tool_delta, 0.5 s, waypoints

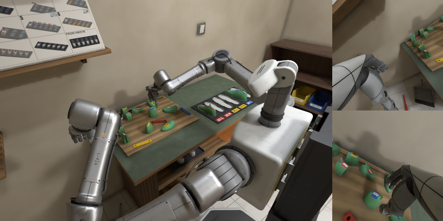R -94 647 1065, 1 100 -1, -43 1 90, 51, tips 13 17 134, 26 84 135, 7 84 135, -11 44 71. L -303 512 540, 0 100 0, 70 0 -71, 104, tips 9 10 133, 25 -112 135, 7 -113 135, -11 -113 131. Base. Camera 761, -1 56 83, 100 3 0

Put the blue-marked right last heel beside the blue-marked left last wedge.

R508502509499500502500t500500500i500500500m500500500r500500500 L502501499500500500500 B500500500
